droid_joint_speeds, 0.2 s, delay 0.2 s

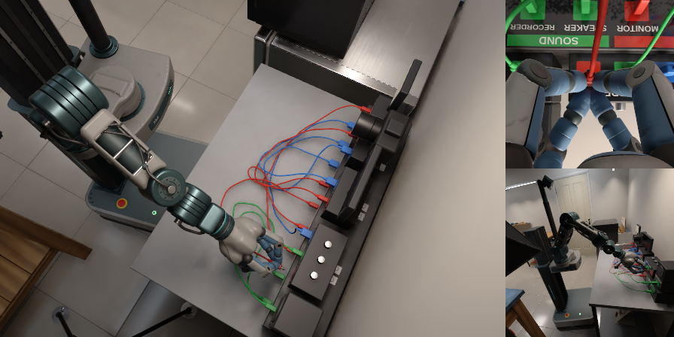R joints 92 -71 28 107 -8 -6 -52, 618 -332 148, 77 -15 -62, 56 62 56, 6, tips 0 -17 155, 16 0 156, 0 8 152, -8 0 152. Torso joints 559. Base. Camera 588 -470 1035, -9 37 -93, 96 27 2

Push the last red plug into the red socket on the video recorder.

[-0.07, 0.06, 0.13, -0.09, 0.01, -0.05, 0.00, 1.00, 0.000, 0.000, 0.000, 0.000, 0.000, 0.000, 0.000, 0.000, 0.000, 0.000, 0.000, 0.000, 0.000, 0.000, 0.000, 0.00]
